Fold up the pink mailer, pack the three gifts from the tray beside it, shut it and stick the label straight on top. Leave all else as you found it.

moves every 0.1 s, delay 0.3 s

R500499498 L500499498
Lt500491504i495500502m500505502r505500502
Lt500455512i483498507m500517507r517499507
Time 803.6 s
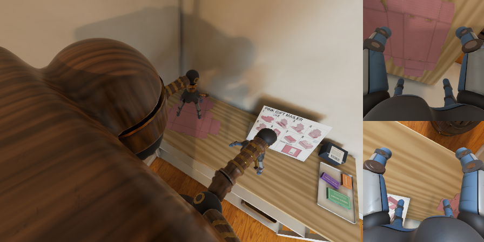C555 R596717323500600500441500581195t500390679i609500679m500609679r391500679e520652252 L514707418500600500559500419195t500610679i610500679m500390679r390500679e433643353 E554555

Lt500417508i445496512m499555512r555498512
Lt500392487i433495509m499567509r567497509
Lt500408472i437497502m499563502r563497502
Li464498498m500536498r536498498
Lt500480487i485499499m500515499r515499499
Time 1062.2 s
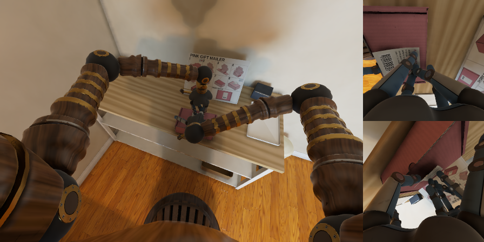C555 R525677365520571568520429568025t500478679i644500659m500523679r356500659e607590328 L526677391503600508450494586000t500474661i531495690m500467690r468496689e427578358 E508555

Li506500501m498504498
R500499500 Lt500499498i506500501
hold
R500499499 Lm498506498
R500499499 Lt500499499i506500501m498505499
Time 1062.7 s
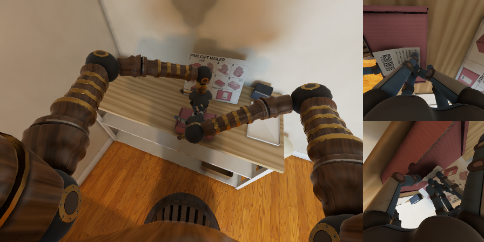C555 R525677365520571568520429568025t500478679i644500659m500523679r356500659e607590328 L526677391504600508450495586000t500475662i527495689m500468690r468496689e427578358 E508555

hold
Lt500498499
Lt500499499m498506499
hold
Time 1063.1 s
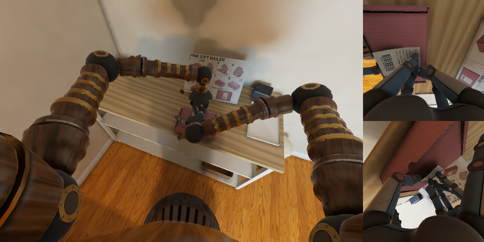C555 R525676365520571568520429568025t500478679i644500659m500523679r356500659e607589328 L526677391504600508450495586000t500474661i525495688m500468689r468496689e427578358 E508555

hold
Lt500499499m498507499
R499500500
Re498496502 Lm497506498
hold
Lt500499499
Lt500499499
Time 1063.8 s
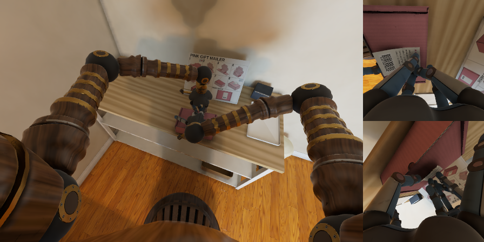C555 R525676365520571568520429568025t500478679i644500659m500523679r356500659e607589328 L526677391504600508450495586000t500475662i525495688m499468690r468496689e427578358 E508555

R499499498 Lm497506498
R499499496 Lm497507498
R498499494
R498499493 Lt500499499m497507498
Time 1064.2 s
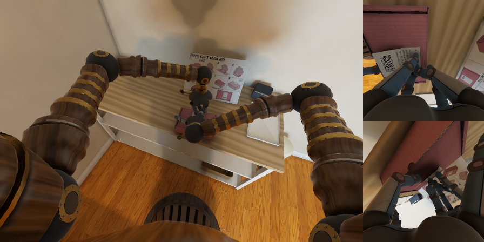C555 R525676365520571568520429568025t500478679i644500659m500523679r356500659e606588329 L526677391504600508450495586000t500475661i525495688m499468689r468496689e427578358 E508555

R498499493 Lt500500499m498508497
R498500495 Lt500499499m498509497
R499500498 Lt500500499m498509497
Lt500499499i506500501
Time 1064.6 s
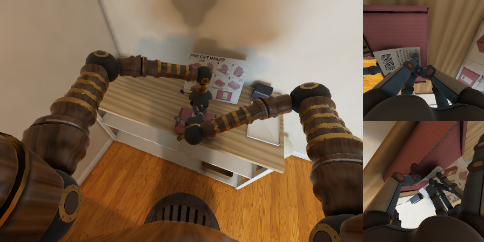C555 R524676363520571568520429568025t500478679i644500659m500523679r356500659e606590329 L526677391504600508450495586000t500475661i525495688m499469688r468496689e427578358 E508555

Li507501501m498508497
R499499498 Li508501501m499509497
R498499491500499500500 Lt500499499i509502501m499509497
R496499482500498500500 Li511502501
